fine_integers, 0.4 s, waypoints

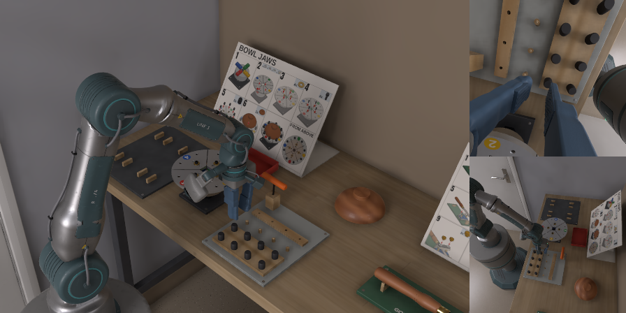R 322 -349 70, 0 0 -100, -75 67 0, 26. Base. Camera -977 -443 1202, 81 6 -59, 6 -100 -1
32246,-34893,7023,12827,-28647,-54,2584,0,0,0

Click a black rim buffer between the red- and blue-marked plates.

31333,-34084,5112,12764,-28710,73,2583,18,-1,1
